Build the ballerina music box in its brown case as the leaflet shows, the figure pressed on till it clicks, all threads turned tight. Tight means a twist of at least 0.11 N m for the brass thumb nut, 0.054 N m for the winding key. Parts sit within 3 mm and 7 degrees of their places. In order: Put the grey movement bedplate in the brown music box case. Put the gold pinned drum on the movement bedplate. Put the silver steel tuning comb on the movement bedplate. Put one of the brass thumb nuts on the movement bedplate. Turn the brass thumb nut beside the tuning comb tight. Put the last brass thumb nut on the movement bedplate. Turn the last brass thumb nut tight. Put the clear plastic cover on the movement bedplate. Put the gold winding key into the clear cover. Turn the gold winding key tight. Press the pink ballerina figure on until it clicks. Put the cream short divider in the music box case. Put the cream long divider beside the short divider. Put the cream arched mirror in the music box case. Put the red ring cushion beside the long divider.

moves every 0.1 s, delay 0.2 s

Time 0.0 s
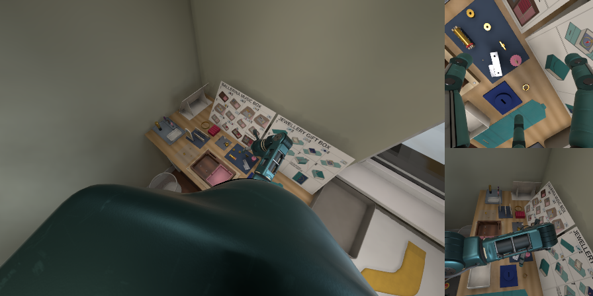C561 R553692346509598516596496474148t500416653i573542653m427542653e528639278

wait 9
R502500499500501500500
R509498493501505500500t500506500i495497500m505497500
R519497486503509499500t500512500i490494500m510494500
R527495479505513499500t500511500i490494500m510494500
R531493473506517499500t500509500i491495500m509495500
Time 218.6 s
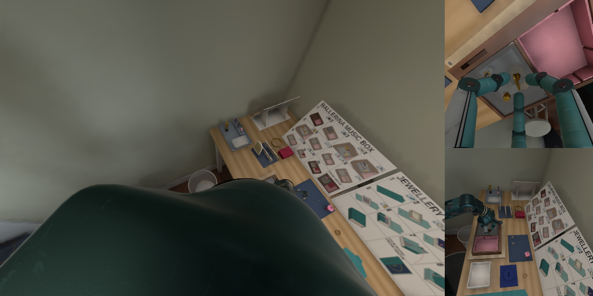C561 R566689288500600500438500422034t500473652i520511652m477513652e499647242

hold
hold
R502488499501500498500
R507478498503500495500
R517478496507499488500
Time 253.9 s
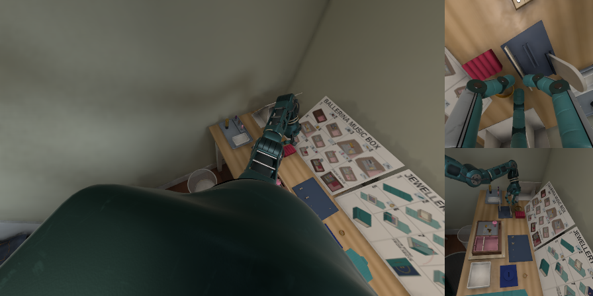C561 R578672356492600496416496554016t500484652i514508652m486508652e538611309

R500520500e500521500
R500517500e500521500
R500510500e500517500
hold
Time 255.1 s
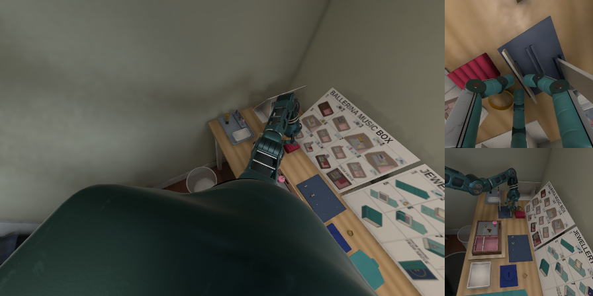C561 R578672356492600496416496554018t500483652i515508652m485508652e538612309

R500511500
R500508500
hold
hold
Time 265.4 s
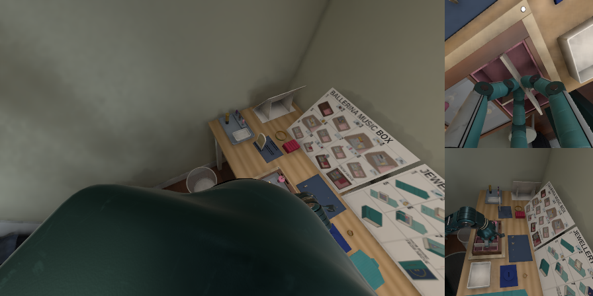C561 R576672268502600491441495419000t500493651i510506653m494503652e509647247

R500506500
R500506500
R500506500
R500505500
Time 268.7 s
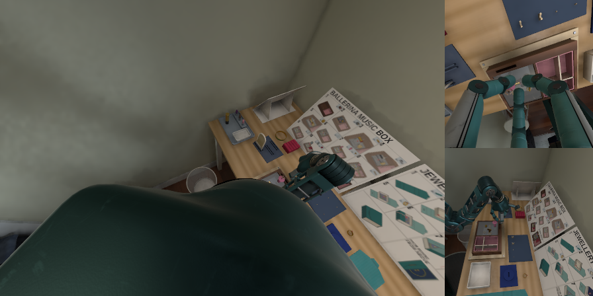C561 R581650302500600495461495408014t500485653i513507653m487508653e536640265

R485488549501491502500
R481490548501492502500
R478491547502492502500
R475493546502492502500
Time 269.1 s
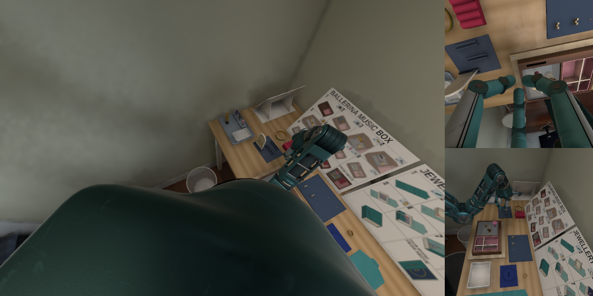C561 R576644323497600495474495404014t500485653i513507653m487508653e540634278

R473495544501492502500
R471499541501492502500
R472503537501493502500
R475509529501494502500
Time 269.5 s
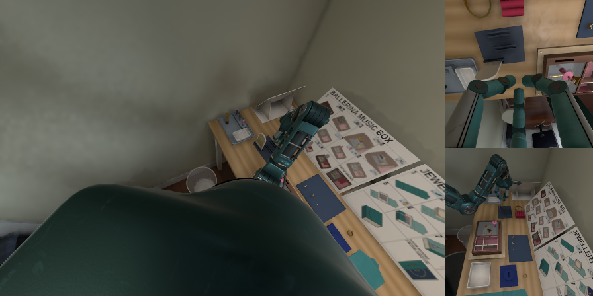C561 R566642342495600496485495401014t500485653i513507653m487508653e538629289

R480514522501495502500
R487519514
R493517507
R497510502
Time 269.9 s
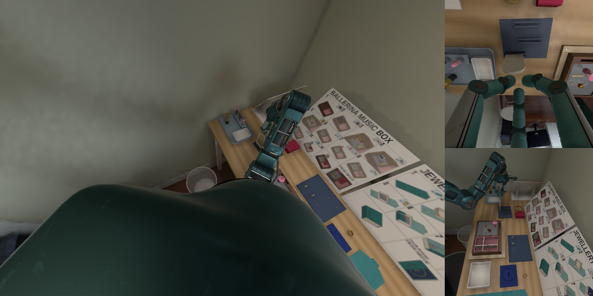C561 R555645355492600496495495400014t500485653i513507653m487508653e534628294

hold
hold
R500500500500499500500
hold
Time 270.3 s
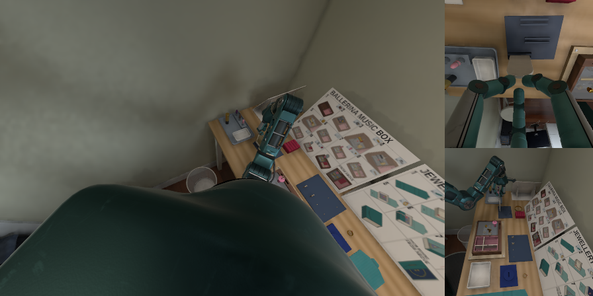C561 R553650357492600496495496400014t500485653i513507653m487508653e532629294

hold
R502507500t500497500i503502500m498501500
R503514499
R503517499t500497500m498501500
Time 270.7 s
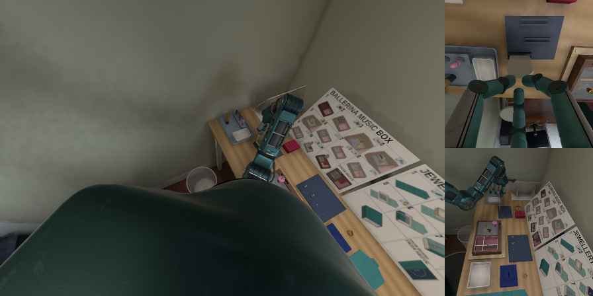C561 R553650357492600496496496400014t500485653i513507653m487508653e532629294

R502515499
R501512500
R500509500
R500505500
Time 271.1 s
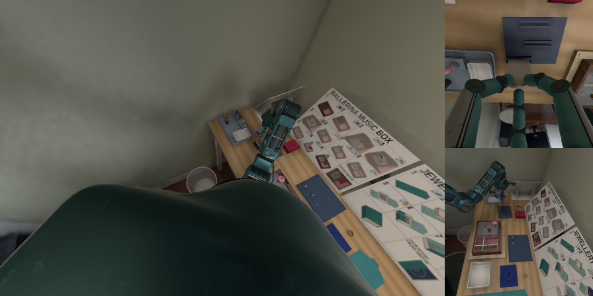C561 R554656356492600496496495400019t500482653i516509653m485509653e531631291

hold
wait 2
Rt500506500i495497500m505497500
hold
Rt500506500
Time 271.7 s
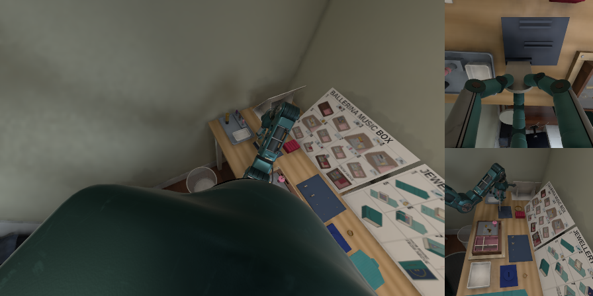C561 R554658357492600496496496400020t500482653i516509653m485509653e531632290

Rt500506500i495497500
Rt500506499i495497499m501500499
Rt500506499i495497499
Rt500501499i494497499
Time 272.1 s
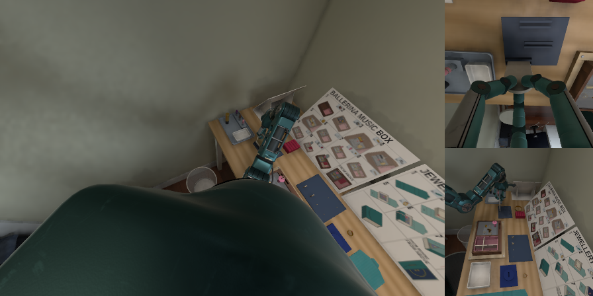C561 R554658357492600496496496400010t500488653i511506653m488507653e531632290

Rt500501499i498499499m504498498
Rt500506497i493496496m511494495
Rt500512494i487492491m517490491
Rt500515492i483490488m520489488
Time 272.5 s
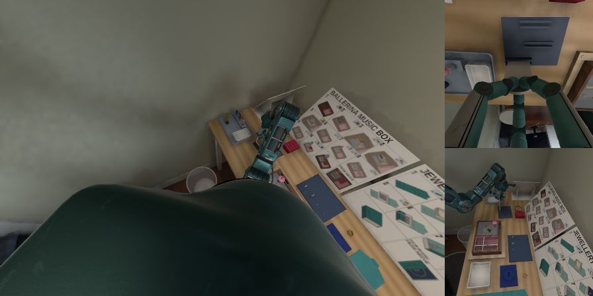C561 R554658357492600496496496400006t500491653i507504653m486508653e531632290

hold
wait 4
R500497500
R500491500e500492501
R500483500e500483500
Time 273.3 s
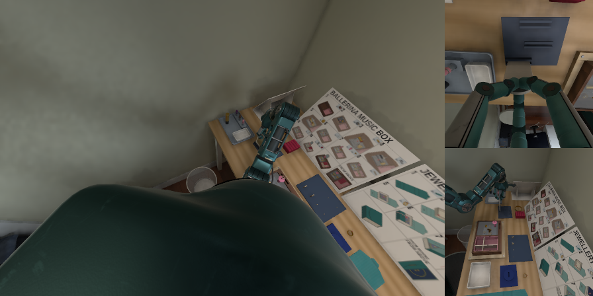C561 R554658356492600496496496400002t500493652i506504652m488507653e531632290

R500476500e500477501
R500472500e501476502
R500474500e501477502
R500478500e500478501
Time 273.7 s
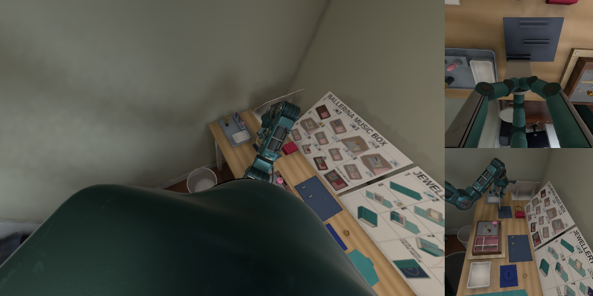C561 R554657356492600496496495400002t500493652i506504652m488507653e531633291

R500480500e500479500
R500480500e500479500
R500485500e499481498
Re499489498
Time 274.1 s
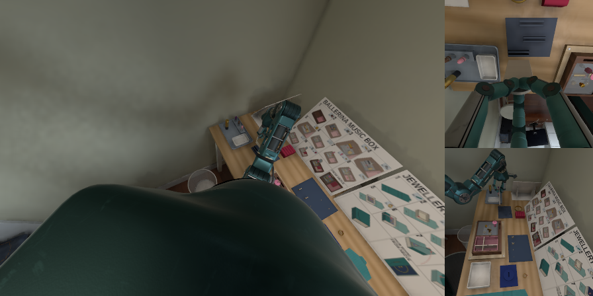C561 R554656357492600496496496400002t500493652i506504652m488507653e531632291

hold
hold
hold
hold
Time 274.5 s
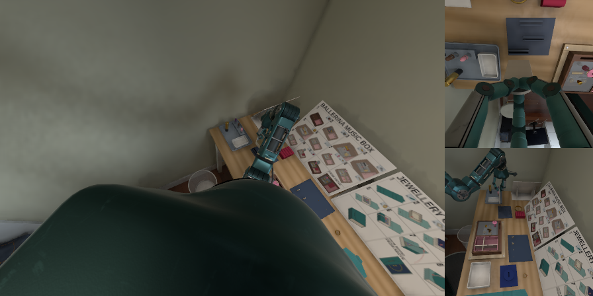C561 R554658357492600496496495400002t500493652i506504652m488507653e531632290

R503495491509500495500
R507492482518501490500
R508494476523501487500
R507496477523501486500
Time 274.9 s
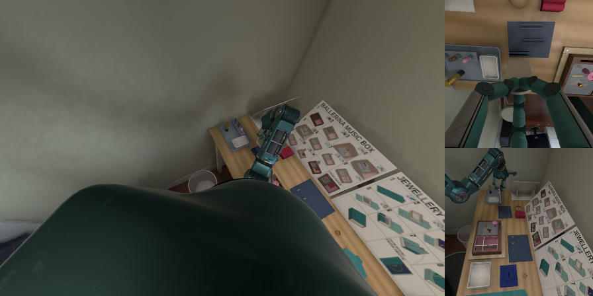C561 R555657354497600504496504400002t500493652i506504652m488507653e530633287

R507498477523501485500
R509499476522501484500
R512500470520502484500
R515501462516503484500
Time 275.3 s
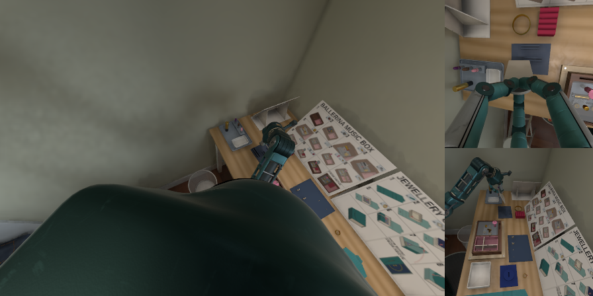C561 R559655346517592536499537407002t500493652i506503652m488507653e520644266

R519502455508504488500
R522503452499504493500
R522504457489503501500
R520506464481503508500
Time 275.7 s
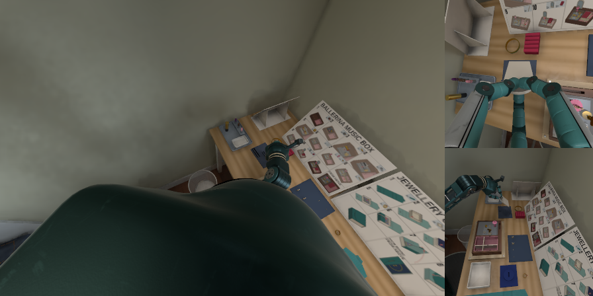C561 R567655330535579550504553415002t500493652i506503652m488507653e506647245

R517506473478502515500
R513506479478501518500
R511507482479501520500
R510508483479501520500
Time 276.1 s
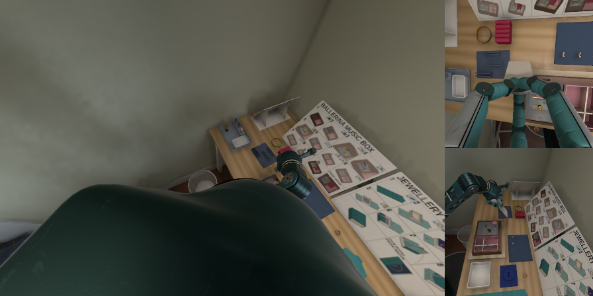C561 R574658315525592529496531405002t500493652i506503652m488507653e511647249

R510509485481500519500
R509511487484500517500
R505508492491500511500
hold
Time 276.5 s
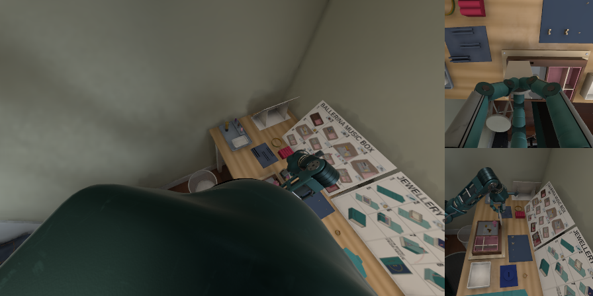C561 R577662308499600502492502400002t500493652i506504652m488507653e529643260

hold
hold
hold
R501500500
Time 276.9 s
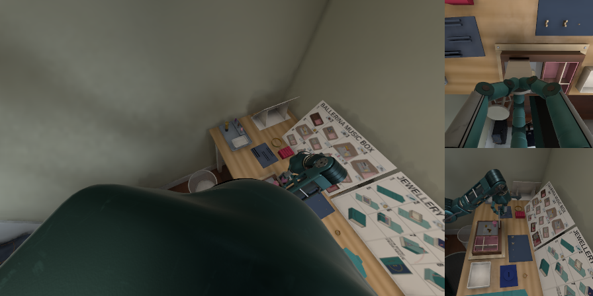C561 R578663306492600497491496400002t500493652i506503652m488507653e534642263

R502501499501500501500
R503503497503500502500
R503504496504500502500
R503504495504500501500
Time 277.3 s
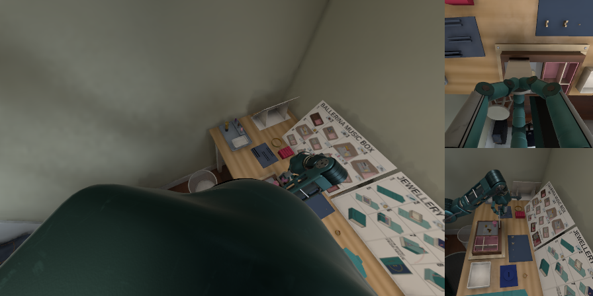C561 R578664306491600498492497400002t500493652i506503652m488507653e533642262

R502504496503500501500
R501505497503500501500
R501505498503500501500
R501505499502500501500
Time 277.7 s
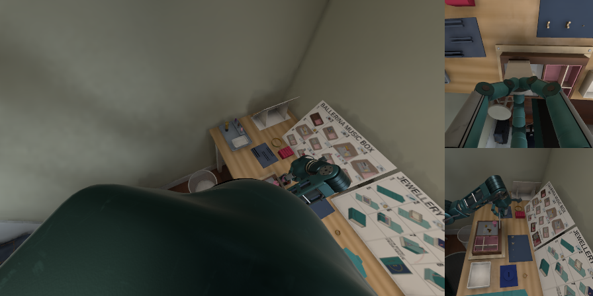C561 R579665305489599503492502400002t500493652i506503652m488507653e533642260

R500504499
R500503499
hold
R501501499
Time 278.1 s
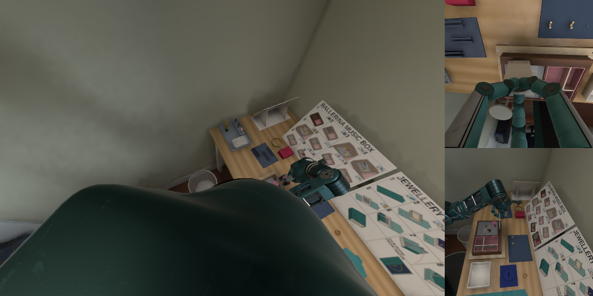C561 R579667304488599505492505400002t500493652i506503652m488507653e532643259

R501501499
R499502501498500499500
R498502504496500498500
R497502505495500498500
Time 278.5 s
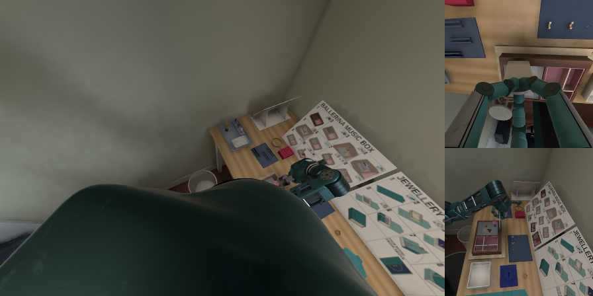C561 R580668304488599505492504400002t500493652i506504652m488507653e532643259

R498502505495500498500
R498504505496500498500
R498504504497500498500
R498505502498500499500
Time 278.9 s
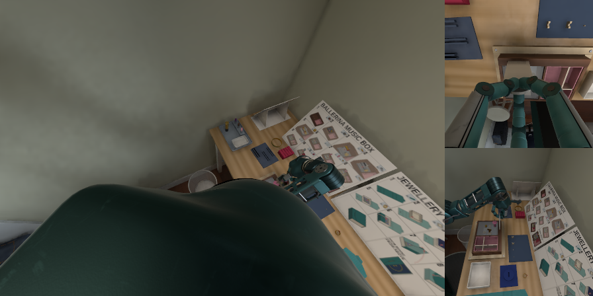C561 R579669305491600498492498400002t500493652i506504652m488507653e532643260

R499506501
R500506500
R500505500
R500505500
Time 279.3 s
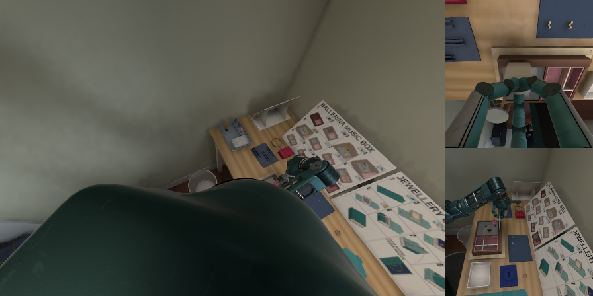C561 R578671306493600496492495400002t500493652i506504652m488507653e531643261

R500505500
R500504500
hold
hold
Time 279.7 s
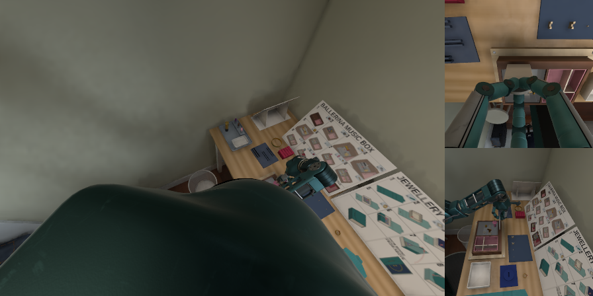C561 R578673306493600496492495400002t500493652i506503652m488507653e530643260

R500500500
hold
hold
hold
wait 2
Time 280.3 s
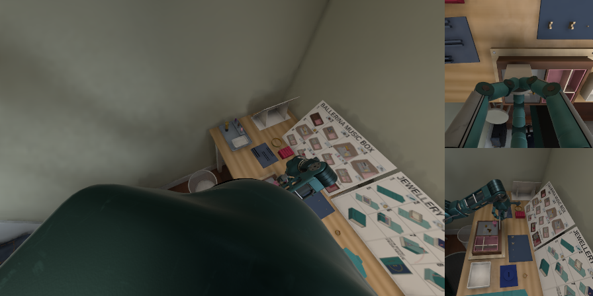C561 R578673306493600496492495400002t500493652i506503652m488507653e530643260

hold
Rt500512493i485491489
Rt500509494i488493491m515491491
Rt500503498i496498497m506496497
Rt500498500i502501500m499500500
Rt500497500i503501500
Rt500497500i503502501m499501500
Rt500497500i503502500m499501499
Rt500494500i505503500m496502499
Rt500493500i506503500m495503499
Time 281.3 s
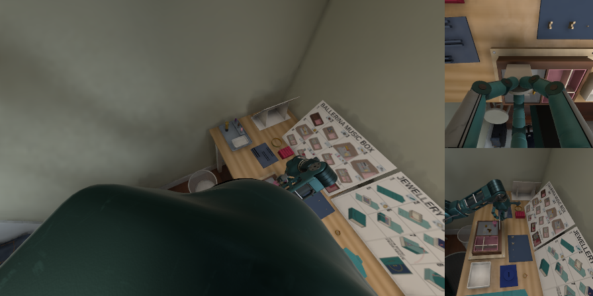C561 R578673306493600496492495400008t500490652i509505652m486508653e530643260

Rt500494501i505503501m497502500
Rm500500501
Rm503498501
Rt500501500i500500501m503498500
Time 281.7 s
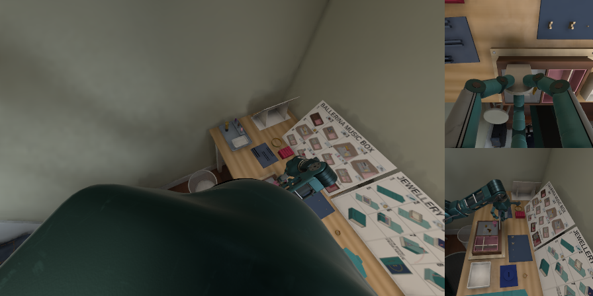C561 R578674306493600496492495400020t500483652i515508652m482510652e530643260

Rt500501500i499500500
hold
hold
R500487500501500499500t500495500i504502500m496502500
R500476502502500497500t500489500i509505500m491505500
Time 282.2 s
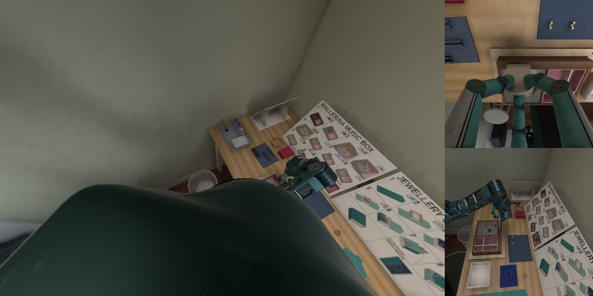C561 R578674306493600496492495400018t500483652i515509653m485509653e530643260

R502473507508500490500t500485500i514508500m487508500
R503478513514500483500t500483500i516509500m485509500
R504483517517500480500t500482500i516509500m484509500
R505488519518500480500t500488500
